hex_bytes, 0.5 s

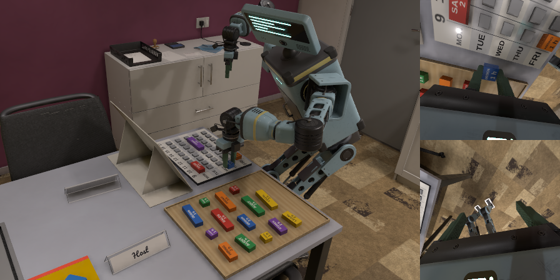R 128 715 2004, 1 100 -1, 16 1 99, 110. L 112 871 1338, 1 100 0, 79 -1 61, 30. Base. Camera 945, 2 50 87, 100 -4 0

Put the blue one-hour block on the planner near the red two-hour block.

800800800800800800000DDF6F38108007FB86BD15800800800
